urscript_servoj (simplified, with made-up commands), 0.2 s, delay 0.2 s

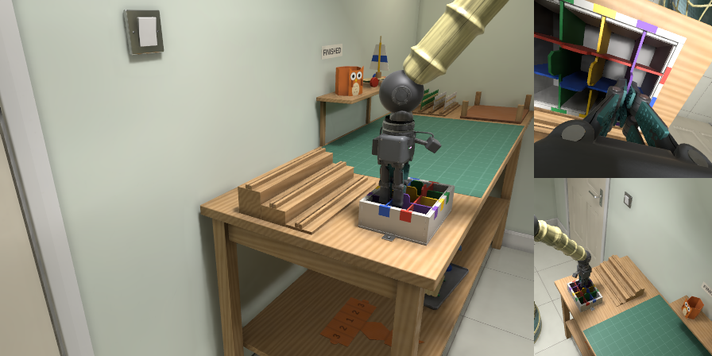R joints 130 7 30 109 -48 -37 20, 678 -22 72, 0 0 -100, -60 80 0, 2. Torso joints 574. Camera -50 469 441, 90 -25 -35, -28 -96 -3
servoj([2.2733, 0.1189, 0.5181, 1.9015, -0.8383, -0.6446, 0.3506])
rq_move(249)
set_torso([0.574])

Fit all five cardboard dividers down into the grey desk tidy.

servoj([2.2700, 0.1165, 0.5176, 1.8999, -0.8375, -0.6432, 0.3512])
rq_move(214)
